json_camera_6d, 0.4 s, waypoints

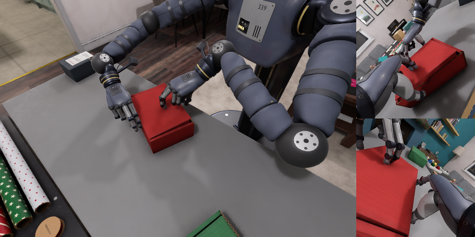R -157 3 638, 26 82 52, 39 40 -83, 96, tips 15 -12 123, 23 98 126, 6 107 126, -10 40 66, -21 40 60. L -7 -54 630, -17 69 70, 94 -10 33, 67, tips 15 -7 125, 23 -89 126, 6 -90 125, -10 -40 66, -22 -39 59. Base. Camera 526, -5 -66 -75
{"right": {"position": [-0.157, 0.003, 0.638], "rotation": [0.881, -0.421, 0.215, 0.392, 0.398, -0.829], "gripper": 0.096, "thumb": [0.015, -0.012, 0.123], "index": [0.023, 0.098, 0.126], "middle": [0.006, 0.107, 0.126], "ring": [-0.010, 0.040, 0.066], "little": [-0.021, 0.040, 0.060]}, "left": {"position": [-0.007, -0.054, 0.630], "rotation": [-0.302, -0.713, 0.633, 0.938, -0.104, 0.330], "gripper": 0.067, "thumb": [0.015, -0.007, 0.125], "index": [0.023, -0.089, 0.126], "middle": [0.006, -0.090, 0.125], "ring": [-0.010, -0.040, 0.066], "little": [-0.022, -0.039, 0.059]}, "base": [0.000, 0.000, 0.000]}

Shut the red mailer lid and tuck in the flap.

{"right": {"position": [-0.156, 0.003, 0.639], "rotation": [0.878, -0.425, 0.221, 0.400, 0.397, -0.826], "gripper": 0.096, "thumb": [0.015, -0.013, 0.123], "index": [0.026, 0.097, 0.127], "middle": [0.006, 0.107, 0.126], "ring": [-0.010, 0.040, 0.065], "little": [-0.021, 0.040, 0.060]}, "left": {"position": [-0.004, -0.044, 0.641], "rotation": [-0.294, -0.713, 0.636, 0.944, -0.111, 0.311], "gripper": 0.064, "thumb": [0.015, -0.007, 0.125], "index": [0.024, -0.087, 0.125], "middle": [0.006, -0.084, 0.125], "ring": [-0.010, -0.040, 0.066], "little": [-0.021, -0.039, 0.059]}, "base": [0.000, 0.000, 0.000]}
